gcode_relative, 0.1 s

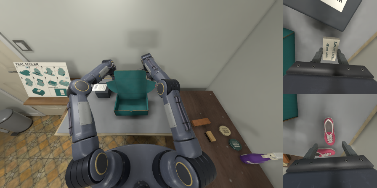R 690 -80 1005, 8 -19 -98, 92 38 0, 82. L 685 207 966, 7 -19 -98, 95 32 1, 46. Base. Head 0 50. Camera 52 1 1586, 64 0 -77, 0 -100 0

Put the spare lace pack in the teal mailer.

T1 G91 G1 X-0.3 Y0.0 Z0.1
T2 G91 G1 X-1.7 Y-0.5 Z2.3 A0.0 B0.0 C0.0 S27.8
